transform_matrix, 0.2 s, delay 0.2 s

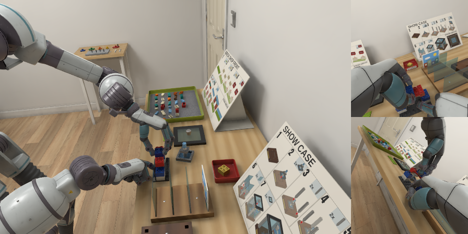R 581 -87 0, 26 11 -96, 69 67 26, 0, tips 45 95 117, 40 136 150, 7 50 80. L 639 -4 102, 10 -28 -95, -99 -12 -7, 25, tips 22 -36 153, 29 -81 154, 6 -81 154. Camera 809 -729 690, -11 85 -52, 99 8 -8
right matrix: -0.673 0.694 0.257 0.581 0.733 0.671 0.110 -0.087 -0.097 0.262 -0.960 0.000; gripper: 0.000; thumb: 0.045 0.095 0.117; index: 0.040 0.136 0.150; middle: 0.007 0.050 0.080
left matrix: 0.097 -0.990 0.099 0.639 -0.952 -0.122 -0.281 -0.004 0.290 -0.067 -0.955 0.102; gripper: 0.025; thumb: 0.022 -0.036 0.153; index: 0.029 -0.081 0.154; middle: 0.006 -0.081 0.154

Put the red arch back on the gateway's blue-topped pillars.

right matrix: -0.677 0.704 0.214 0.579 0.728 0.684 0.054 -0.090 -0.108 0.192 -0.975 -0.016; thumb: 0.045 0.096 0.117; index: 0.040 0.120 0.154
left matrix: 0.098 -0.990 0.100 0.640 -0.952 -0.123 -0.282 -0.003 0.291 -0.068 -0.954 0.097; gripper: 0.010; thumb: 0.025 -0.070 0.140; index: 0.029 -0.058 0.146; middle: 0.007 -0.068 0.149
